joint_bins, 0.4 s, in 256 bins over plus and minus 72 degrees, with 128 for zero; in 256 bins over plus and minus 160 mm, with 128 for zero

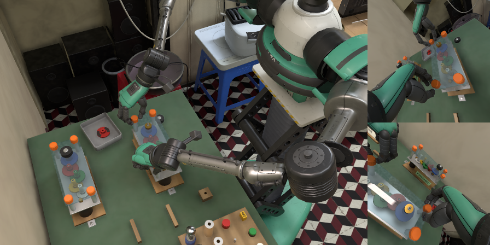R joints 76 58 -94 115 41 -57 64, 490 -166 141, 0 0 -100, 99 14 0, 22, tips 17 30 123, 24 66 125, 6 67 125, -10 43 56, -22 42 51. L joints 93 37 -111 90 107 -33 -30, 509 42 142, 4 -1 -100, -32 95 -2, 13, tips 15 -32 125, 24 -59 125, 6 -61 125, -10 -40 66, -22 -40 59. Torso joints 327. Base. Camera 664 627 1085, -26 -58 -77, -91 41 0

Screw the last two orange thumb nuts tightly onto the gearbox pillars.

136 132 120 119 169 154 59 52 127 130 128 127 130 128 128 124 129 128 125 136 128 126 135 128 128 128 128 128 128 128 1 128 128 128 129 127 128 128 128 128 128 128 128 128 128 128 129 128 128 128
